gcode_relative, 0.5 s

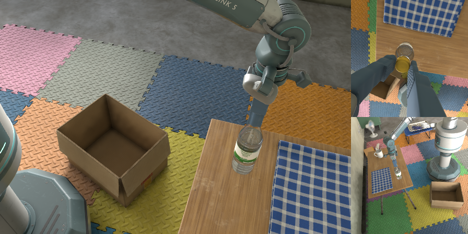R 721 250 739, -1 -2 -100, -10 -99 2, 30. Camera 673 -296 1321, -17 64 -75, 96 28 2

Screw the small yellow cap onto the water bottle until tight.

G91 G1 X-10.8 Y10.0 Z-3.2 A-0.4 B-0.4 C-56.1 S0.0
